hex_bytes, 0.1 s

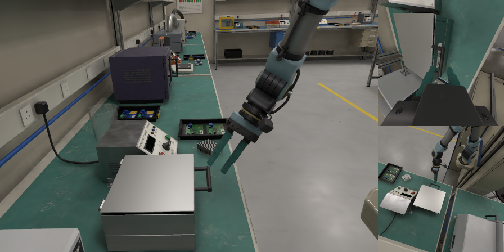R 63 381 608, -56 81 -18, 82 57 0, 32. Camera 1395, -1 40 91, 100 3 0

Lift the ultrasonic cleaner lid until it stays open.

804800885800800800995
